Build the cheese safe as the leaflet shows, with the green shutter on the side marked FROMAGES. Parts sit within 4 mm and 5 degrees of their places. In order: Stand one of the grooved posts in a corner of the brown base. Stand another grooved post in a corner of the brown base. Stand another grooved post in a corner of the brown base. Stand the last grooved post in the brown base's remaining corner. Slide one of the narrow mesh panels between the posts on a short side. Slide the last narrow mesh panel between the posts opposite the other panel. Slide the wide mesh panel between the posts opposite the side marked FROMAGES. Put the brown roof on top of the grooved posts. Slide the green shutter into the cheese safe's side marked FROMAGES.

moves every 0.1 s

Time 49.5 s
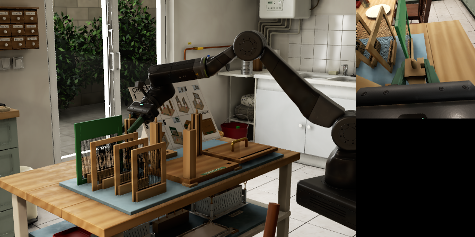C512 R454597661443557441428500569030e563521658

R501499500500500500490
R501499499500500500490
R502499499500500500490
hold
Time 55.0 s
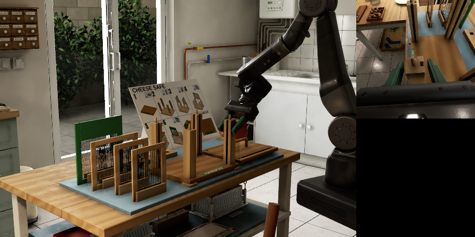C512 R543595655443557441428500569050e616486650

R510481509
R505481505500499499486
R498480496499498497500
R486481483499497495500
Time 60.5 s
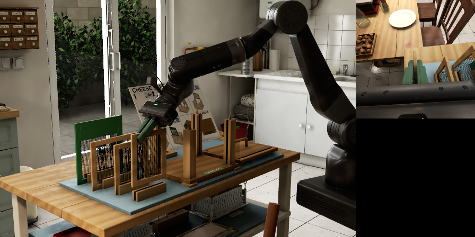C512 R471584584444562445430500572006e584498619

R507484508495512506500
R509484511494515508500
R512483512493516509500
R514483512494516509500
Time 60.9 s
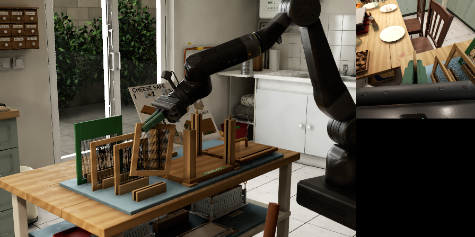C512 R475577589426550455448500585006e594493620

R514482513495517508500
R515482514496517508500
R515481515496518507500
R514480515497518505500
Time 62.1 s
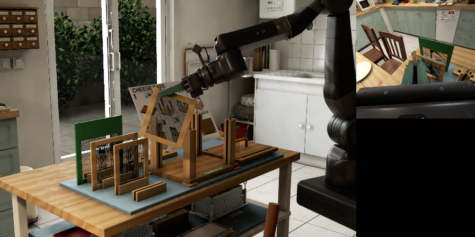C512 R487555608408539510514507599006e618484624

R501479528498518494500
R501480531498517493500
R500483533498517492500
R500484535498517491500
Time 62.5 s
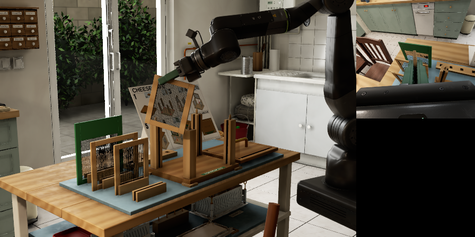C512 R487547621419549531540507592006e620483625

R500487535498517491500
R501489536498516491500
R502493536498516491500
R503497534498515491500
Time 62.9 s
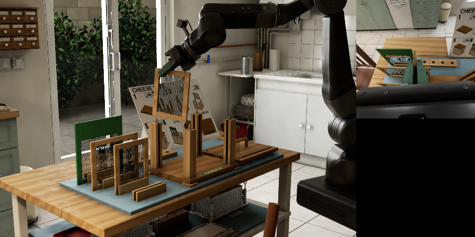C512 R487543636436561547561503579006e615484627

R503502527499513493500
R503506518499509496500
R503510509
R502510503500501500500
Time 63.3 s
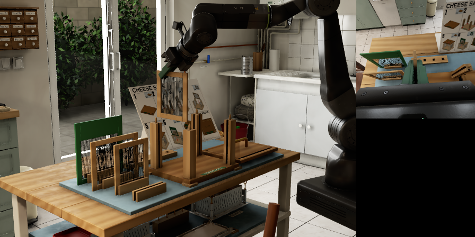C512 R488547642445565552569500572006e611486628

hold
R501501499
hold
hold
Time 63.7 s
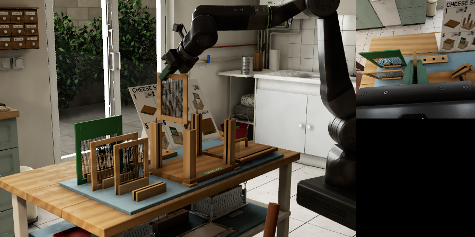C512 R488548642445565553569500572006e610486627

R501505501
R501510501500501499500
R501512501
R501510500500500500500
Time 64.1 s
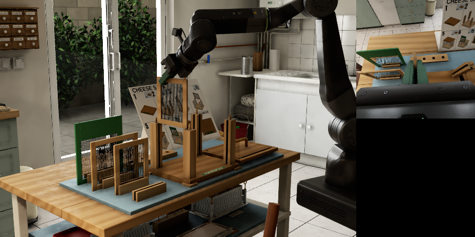C512 R488552642446565553570500572006e609486627

R502506501
hold
hold
R501499500
hold
hold
R501499500
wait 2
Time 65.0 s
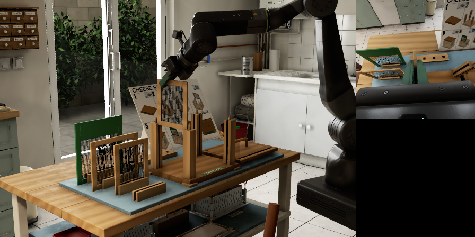C512 R488553642445565553569500572006e609486627

R501511500
R501524500
R501538500
R501546500
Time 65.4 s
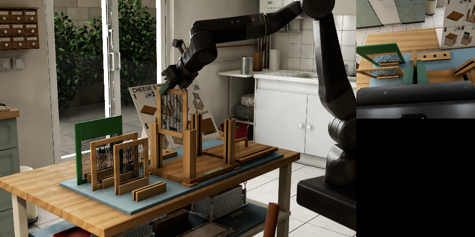C512 R488562642445565553570500572006e605487627

R501551500
R501550500
R501544500
R502537500
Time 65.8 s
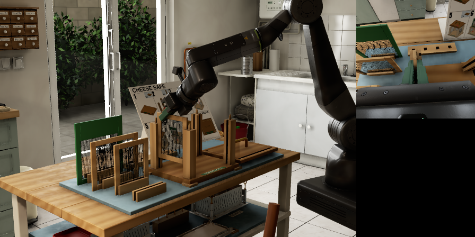C512 R488583642445565553569500572006e596491626

R502526500
R502516500
R501507500
hold
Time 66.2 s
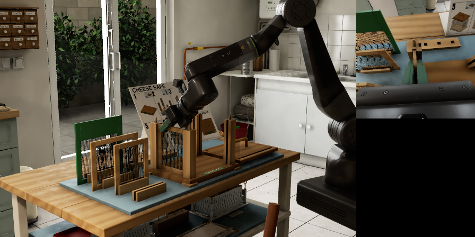C512 R488591642445565553569500572006e592493625

hold
R501501501500500500520
hold
hold
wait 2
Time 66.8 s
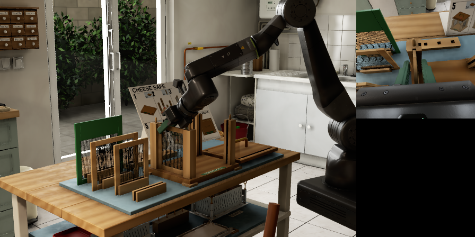C512 R488592642445565553569500572026e592494625

hold
R502495499
R504489497
R505483496
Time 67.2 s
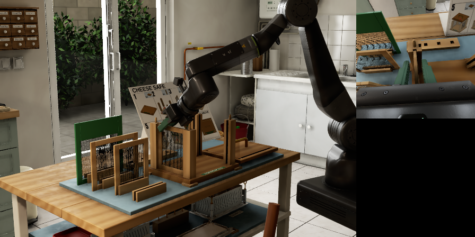C512 R489589641445565553569500572026e593493625

R506479496
R505481495501498500510
R502485495501495502500
R498490495502491504500
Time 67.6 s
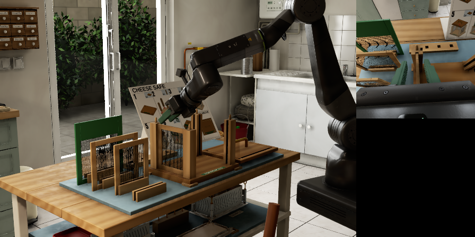C512 R490582639441563551566500575036e599490625

R495492495503486505500
R494494494504483506500
R493496494504483507500
R492498494503483507500
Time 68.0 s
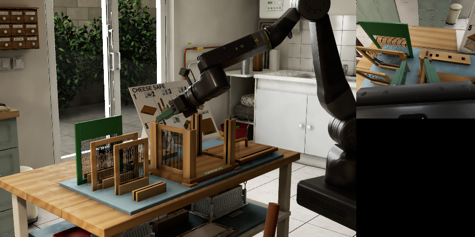C512 R486580636425554538546501589036e603489626

R492499494502483506500
R492499494502482506500
R491499494502482506500
R491501492502482504500
